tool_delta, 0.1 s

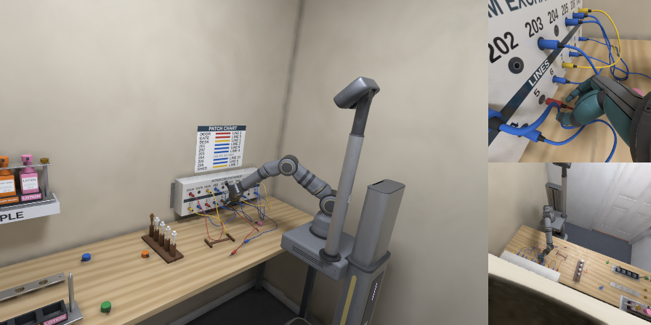R -23 675 1515, -61 68 40, 72 26 65, 15, tips 12 20 104, 13 59 105, 5 36 62. Base. Camera 777, 3 26 96, 99 -11 0

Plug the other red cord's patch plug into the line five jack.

R500500500500500500495t500503500i500496500m500500500 B500500500
